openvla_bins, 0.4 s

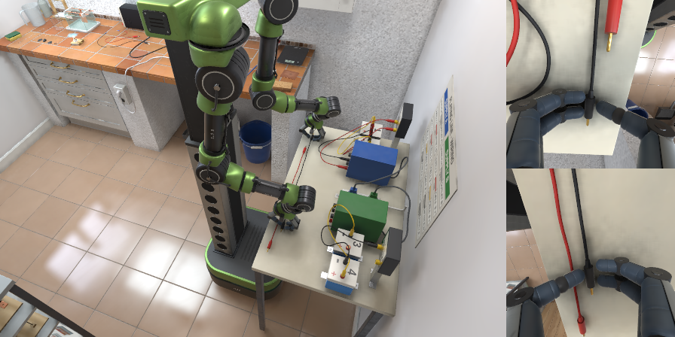R 126 236 1350, 3 65 76, 94 24 -25, 15, tips 0 -16 128, 12 15 131, -12 15 130. L 299 -152 1676, 3 65 76, -93 -25 25, 14, tips 0 16 128, 12 -15 130, -12 -15 130. Base. Camera 1180, -4 -65 -76

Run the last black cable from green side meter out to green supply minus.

128 128 128 128 128 128 16 128 131 127 128 124 127 128 125 128 128 128 128 128 128 128 15 128 125 128 128 131 129 128 131 129 128 128 128
